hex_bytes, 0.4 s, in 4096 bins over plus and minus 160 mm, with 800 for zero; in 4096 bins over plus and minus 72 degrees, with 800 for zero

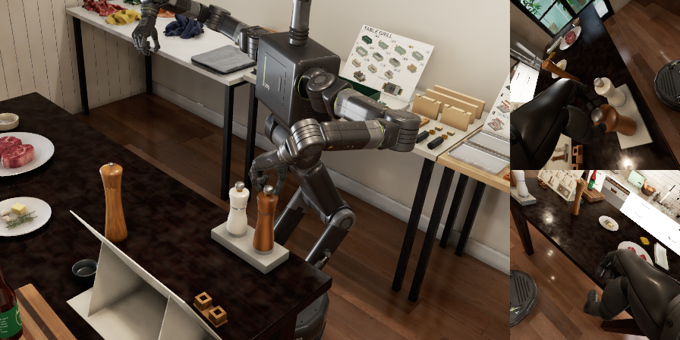R -334 754 2018, 23 97 -11, -41 0 -91, 15, tips 17 26 107, 18 68 107, 6 44 74, -10 40 66, -21 39 60. L 89 818 1253, 0 100 0, 83 0 -56, 31, tips 15 -24 124, 24 -70 125, 7 -70 125, -10 -39 65, -21 -38 59. Base. Camera 1056, 3 52 85, 100 -7 0

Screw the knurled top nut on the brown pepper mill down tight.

80A7F07FE800800800D7080080080080080080080080080080080080080080080080980A8008047FA37BAC98008008008008008008008008008007F38037FA7F2810800800800
